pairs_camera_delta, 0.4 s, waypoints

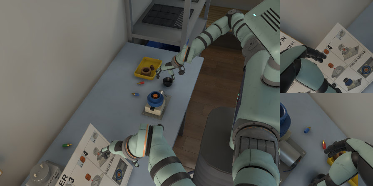R 136 -77 1300, 4 69 72, -92 -26 30, 70, tips 12 -2 104, 20 80 105, 6 81 105. L -56 203 750, 4 69 73, 93 24 -28, 81, tips 13 10 103, 18 -89 104, 3 -90 105. Base. Camera 990, -4 -69 -73

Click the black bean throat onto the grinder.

R: position x=+22 y=-22 z=+48 rotation rx=+0.5 ry=+5.7 rz=+5.5 grip=-1 thumb thumb_x=+0 thumb_y=+0 thumb_z=+0 index index_x=+0 index_y=-1 index_z=+0 middle middle_x=+0 middle_y=+0 middle_z=+0 | L: position x=+0 y=+0 z=+0 | base forward=+0 left=+0 turn_left=+0.0
